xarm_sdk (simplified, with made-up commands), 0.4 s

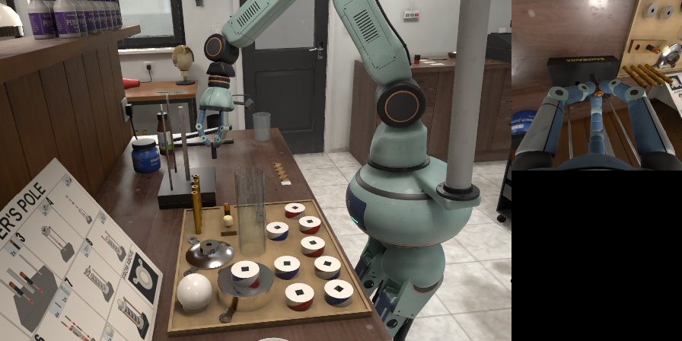R 479 -64 148, 15 30 -94, 42 84 34, 8, tips 0 -11 146, 12 6 146, -11 6 146. Base. Camera 454 982 494, -8 -92 -39, -99 10 -3
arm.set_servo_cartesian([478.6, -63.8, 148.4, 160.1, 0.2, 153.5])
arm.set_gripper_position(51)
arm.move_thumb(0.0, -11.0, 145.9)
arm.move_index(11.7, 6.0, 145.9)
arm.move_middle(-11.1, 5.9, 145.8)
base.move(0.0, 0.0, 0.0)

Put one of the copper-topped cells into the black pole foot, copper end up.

arm.set_servo_cartesian([532.2, -91.6, 116.1, 161.4, 0.4, 153.6])
arm.set_gripper_position(0)
arm.move_thumb(0.0, 0.1, 140.0)
arm.move_index(-4.3, -2.2, 136.0)
arm.move_middle(3.9, -2.3, 136.1)
